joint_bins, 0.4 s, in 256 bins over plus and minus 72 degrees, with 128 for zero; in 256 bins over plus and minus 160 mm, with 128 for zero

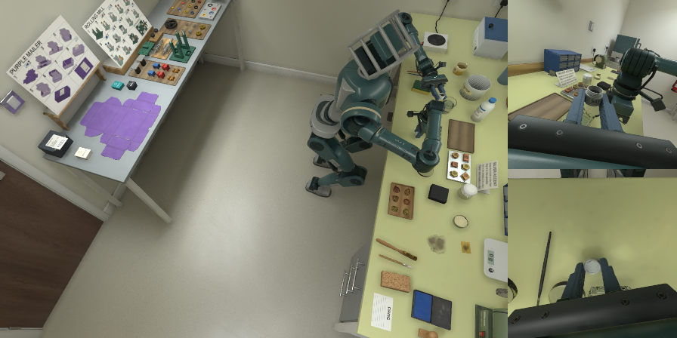R joints 89 25 -90 115 -92 90 77, 362 -43 827, 1 0 -100, -22 98 0, 27. L joints 86 75 -99 135 -137 -6 -143, 401 85 975, 43 -90 -6, -90 -43 0, 24. Torso joints 267. Base. Camera -57 -1132 2184, -22 42 -88, 94 32 -8

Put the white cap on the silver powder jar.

141 125 142 124 146 140 105 0 128 128 128 128 128 128 128 0 128 128 128 128
